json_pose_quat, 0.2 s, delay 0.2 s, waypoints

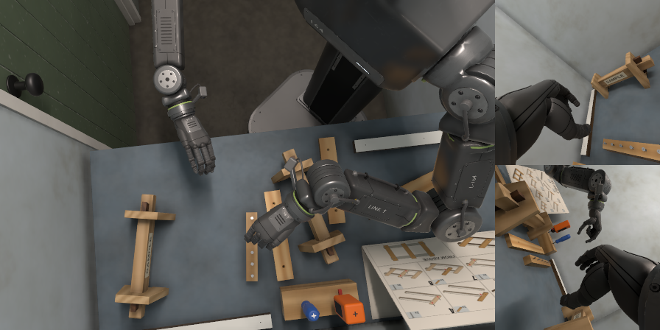R 451 -81 151, 50 50 -71, 1 81 58, 58, tips 13 4 105, 18 75 106, 4 75 105, -11 75 102, -23 75 92. L 476 133 235, 39 4 -92, -91 19 -38, 24, tips 12 -14 104, 13 -64 105, 5 -37 62, -8 -34 55, -18 -33 50. Base. Camera 474 100 1062, -10 -10 -99, -70 71 0
{"right": {"position": [0.451, -0.081, 0.151], "rotation": [0.244, 0.082, 0.921, 0.293], "gripper": 0.058, "thumb": [0.013, 0.004, 0.105], "index": [0.018, 0.075, 0.106], "middle": [0.004, 0.075, 0.105], "ring": [-0.011, 0.075, 0.102], "little": [-0.023, 0.075, 0.092]}, "left": {"position": [0.476, 0.133, 0.235], "rotation": [0.167, -0.627, 0.753, -0.110], "gripper": 0.024, "thumb": [0.012, -0.014, 0.104], "index": [0.013, -0.064, 0.105], "middle": [0.005, -0.037, 0.062], "ring": [-0.008, -0.034, 0.055], "little": [-0.018, -0.033, 0.050]}, "base": [0.000, 0.000, 0.000]}

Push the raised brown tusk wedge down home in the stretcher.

{"right": {"position": [0.452, -0.080, 0.151], "rotation": [0.244, 0.074, 0.921, 0.294], "gripper": 0.059, "little": [-0.023, 0.077, 0.091]}, "left": {"position": [0.487, 0.096, 0.241], "rotation": [0.206, -0.588, 0.772, -0.125], "little": [-0.017, -0.033, 0.050]}}
